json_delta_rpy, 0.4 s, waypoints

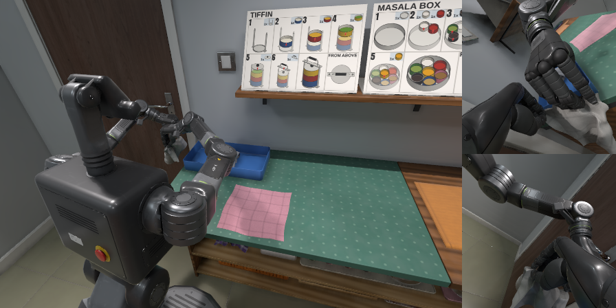R 527 270 911, -3 39 -92, -6 92 39, 0, tips 16 33 124, 22 46 124, 4 46 125, -12 47 122, -28 49 110. L 627 276 911, 21 -23 -95, -35 89 -30, 0, tips 15 -36 123, 20 -45 124, 4 -44 124, -13 -47 122, -28 -49 109. Base. Camera -229 -508 1509, 73 40 -55, 44 -89 -7

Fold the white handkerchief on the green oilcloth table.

{"right": {"position": {"x": -6.2, "y": -2.0, "z": 3.7}, "rotation": {"roll": 0.1, "pitch": -0.4, "yaw": 0.0}, "thumb": {"thumb_x": -0.1, "thumb_y": 15.3, "thumb_z": -5.0}, "index": {"index_x": -2.1, "index_y": -8.7, "index_z": -4.0}, "middle": {"middle_x": 0.6, "middle_y": -4.2, "middle_z": -2.3}, "ring": {"ring_x": 0.0, "ring_y": -0.1, "ring_z": 0.0}, "little": {"little_x": 0.2, "little_y": 0.8, "little_z": -0.1}}, "left": {"position": {"x": -6.3, "y": -1.3, "z": 4.4}, "rotation": {"roll": 0.1, "pitch": -0.4, "yaw": 0.1}, "thumb": {"thumb_x": 1.7, "thumb_y": -12.3, "thumb_z": -4.4}, "index": {"index_x": 0.0, "index_y": 7.9, "index_z": -3.2}, "middle": {"middle_x": -0.1, "middle_y": 2.7, "middle_z": -2.0}, "ring": {"ring_x": 0.0, "ring_y": 0.1, "ring_z": 0.0}, "little": {"little_x": 0.2, "little_y": -0.7, "little_z": -0.1}}, "base": {"forward": 1.4, "left": 0.4, "turn_left": -0.2}}
